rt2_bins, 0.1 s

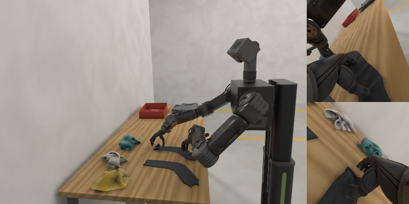R 605 -178 33, 3 0 -100, 100 0 3, 65, tips 12 0 104, 18 78 105, 3 78 105, -11 79 102, -23 78 91. L 378 -86 34, 1 -2 -100, -62 79 -2, 66, tips 12 0 104, 18 -78 106, 4 -79 105, -11 -79 102, -23 -80 90. Base. Camera 302 1256 676, 21 -95 -22, -98 -20 -6

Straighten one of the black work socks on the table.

0 126 128 126 128 128 128 49 128 128 128 128 128 128 128 128 128 128 128 128 128 128 128 127 128 126 128 128 128 45 128 128 128 128 128 128 128 128 128 128 128 128 128 128 128 128 128 128
